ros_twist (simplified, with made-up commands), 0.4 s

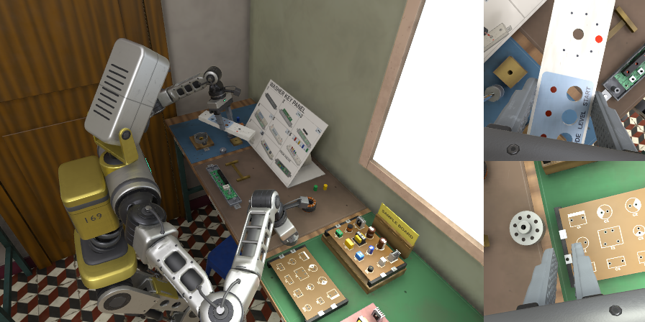R 427 -311 134, 43 0 -90, 0 -100 0, 17. L 490 272 166, 15 -23 -96, -83 -56 1, 56. Base. Camera 27 -795 932, 34 69 -64, 90 -45 0

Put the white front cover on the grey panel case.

right_twist: {linear: {x: 0.000, y: 0.000, z: 0.000}, angular: {x: 0.00, y: 0.00, z: 0.00}}
right_gripper: {position: 0.017}
left_twist: {linear: {x: -0.041, y: -0.220, z: -0.077}, angular: {x: -0.11, y: -0.04, z: -0.75}}
left_gripper: {position: 0.046}
cmd_vel: {linear: {x: 0.000, y: 0.000}, angular: {z: 0.000}}
